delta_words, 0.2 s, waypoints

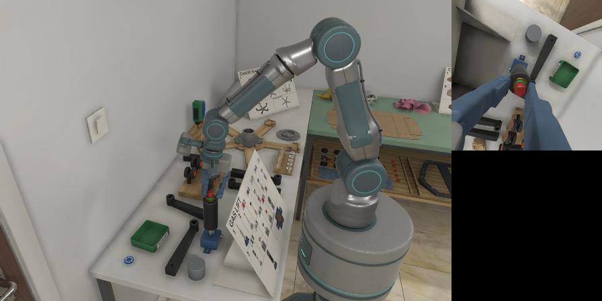R -53 679 867, -12 99 2, -98 -12 17, 31. Base. Camera 908, 1 52 86, 100 -1 0

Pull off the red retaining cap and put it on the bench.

R down 1 B500500500
